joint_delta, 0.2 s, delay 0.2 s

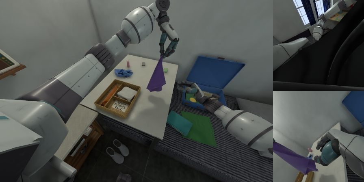R joints 70 51 -77 91 22 18 127, 761 -97 182, 0 100 -9, 100 0 0, 28, tips 21 34 153, 30 82 155, 6 82 155. L joints 97 21 -51 65 104 -109 -51, 756 73 406, -25 7 -97, 26 97 0, 0, tips 21 -47 154, 31 -63 155, 7 -61 154. Torso joints 503. Base. Head 22 49. Camera 173 29 690, 61 25 -75, 37 -93 0

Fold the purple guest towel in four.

R635466339390409708635501t500499500i500500500m500500500 L522500452505550478446500t504470487i498521490m500508496 T499 B500500500
